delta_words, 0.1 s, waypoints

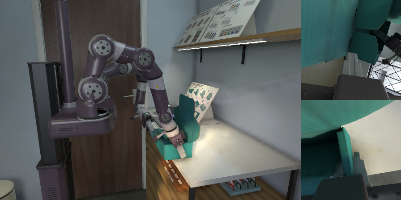R 153 460 858, 39 91 9, 21 0 -98, 14. L 14 442 1121, 41 45 -79, 11 -89 -44, 0. Base. Camera 1363, 0 22 98, 100 0 0

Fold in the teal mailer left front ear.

R down 10 near 2 tipright 1 close 3 L left 62 down 27 away 29 tipnear 5 ccw 7 tipright 4 open 1 B500500500
